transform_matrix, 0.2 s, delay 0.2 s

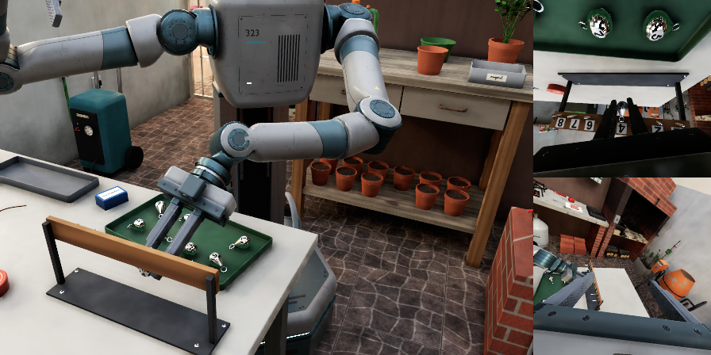R 475 -532 453, 89 17 -42, 33 -88 34, 128. L 687 -369 77, 55 -65 -53, 66 72 -20, 23. Camera 1286 -350 558, -84 24 -48, 27 96 2
right matrix: 0.315 0.330 0.890 0.475 0.447 -0.879 0.168 -0.532 0.837 0.345 -0.424 0.453; gripper: 0.128
left matrix: -0.514 0.661 0.547 0.687 0.243 0.724 -0.646 -0.369 -0.823 -0.199 -0.532 0.077; gripper: 0.023

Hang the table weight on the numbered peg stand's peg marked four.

right matrix: 0.314 0.330 0.890 0.475 0.448 -0.878 0.168 -0.533 0.837 0.346 -0.424 0.453
left matrix: -0.515 0.660 0.547 0.687 0.244 0.724 -0.645 -0.369 -0.822 -0.199 -0.533 0.076; gripper: 0.042
